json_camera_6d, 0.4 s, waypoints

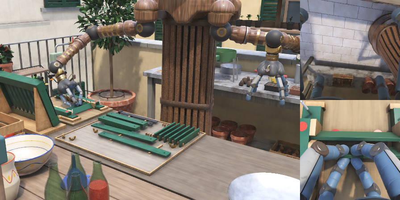R -462 28 2100, 52 84 -13, -85 51 -13, 13, tips 0 -16 178, 16 0 178, -1 16 178, -16 1 178. L 587 -23 1657, 0 95 31, -95 9 -29, 195, tips 0 110 179, 110 0 179, 0 -110 179, -110 0 179. Base. Camera 728, 1 -95 -31
{"right": {"position": [-0.462, 0.028, 2.100], "rotation": [0.045, -0.177, -0.983, -0.850, 0.510, -0.131], "gripper": 0.013, "thumb": [0.000, -0.016, 0.178], "index": [0.016, 0.000, 0.178], "middle": [-0.001, 0.016, 0.178], "ring": [-0.016, 0.001, 0.178]}, "left": {"position": [0.587, -0.023, 1.657], "rotation": [0.305, 0.297, -0.905, -0.952, 0.090, -0.291], "gripper": 0.195, "thumb": [0.000, 0.110, 0.179], "index": [0.110, 0.000, 0.179], "middle": [0.000, -0.110, 0.179], "ring": [-0.110, 0.000, 0.179]}, "base": [0.000, 0.000, 0.000]}

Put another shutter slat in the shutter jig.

{"right": {"position": [-0.464, 0.026, 2.100], "rotation": [0.045, -0.178, -0.983, -0.850, 0.510, -0.131], "gripper": 0.016, "thumb": [0.000, -0.017, 0.178], "index": [0.017, -0.001, 0.178], "middle": [-0.001, 0.017, 0.178], "ring": [-0.017, 0.001, 0.178]}, "left": {"position": [0.587, -0.023, 1.657], "rotation": [0.305, 0.298, -0.905, -0.952, 0.090, -0.292], "gripper": 0.195, "thumb": [0.000, 0.110, 0.179], "index": [0.110, 0.000, 0.179], "middle": [0.000, -0.110, 0.179], "ring": [-0.110, 0.000, 0.179]}, "base": [0.000, 0.000, 0.000]}
